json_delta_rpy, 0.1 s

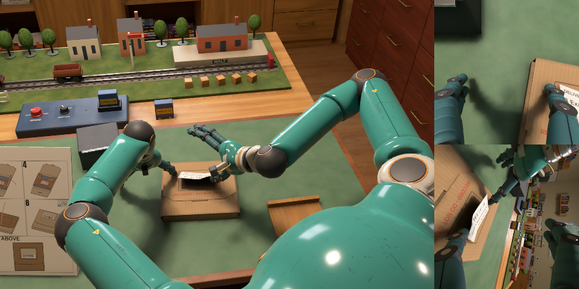R 553 -127 130, 88 11 -46, 45 6 89, 126, tips 0 -74 145, 12 72 146, -12 72 147. L 664 -10 39, 33 -19 -92, -45 -89 2, 126, tips 0 75 146, 12 -74 147, -12 -74 147. Base. Camera -163 404 920, 60 -48 -65, -62 -78 0

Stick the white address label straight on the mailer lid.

{"left": {"grip": 0.93}}
